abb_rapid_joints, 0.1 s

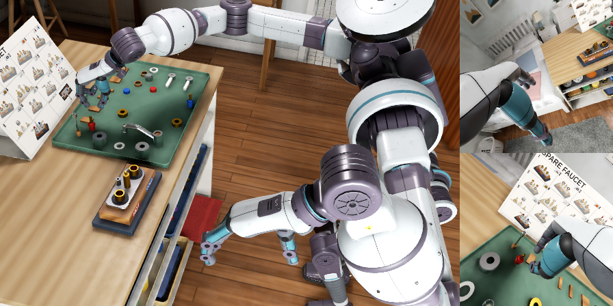R joints 118 27 -82 77 53 -69 53, 966 -62 941, 6 0 -100, 100 2 6, 10, tips 21 36 153, 23 80 155, 8 54 93. L joints 15 78 72 104 87 -108 3, 451 679 1229, 1 0 -100, -100 0 -1, 119, tips 21 14 152, 30 -130 154, 6 -130 154. Torso joints 353. Camera 505 1171 1927, 0 -73 -68, -100 -6 6
T_ROB_R: MoveAbsJ [117.5,27.1,-81.6,77.5,53.0,-68.9,53.0], vmax, fine, tool0;
T_ROB_R: g_MoveTo 10.2;
T_ROB_R: Set_thumb [21.3,36.4,152.9];
T_ROB_R: Set_index [23.3,79.8,154.6];
T_ROB_R: Set_middle [8.2,54.1,93.2];
T_ROB_L: MoveAbsJ [15.3,77.9,71.7,104.3,87.2,-107.5,3.1], vmax, fine, tool0;
T_ROB_L: g_MoveTo 119.0;
T_ROB_L: Set_thumb [21.4,13.5,151.9];
T_ROB_L: Set_index [29.9,-129.6,153.6];
T_ROB_L: Set_middle [5.8,-130.1,154.5];
Set_torso [353.2];

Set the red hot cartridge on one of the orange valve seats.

T_ROB_R: MoveAbsJ [116.9,25.5,-81.8,75.7,52.3,-68.3,53.2], vmax, fine, tool0;
T_ROB_R: g_MoveTo 10.3;
T_ROB_R: Set_thumb [21.4,36.0,152.9];
T_ROB_R: Set_index [23.2,80.3,154.7];
T_ROB_R: Set_middle [8.2,54.1,93.3];
T_ROB_L: MoveAbsJ [15.3,77.9,71.7,104.2,87.2,-107.5,3.0], vmax, fine, tool0;
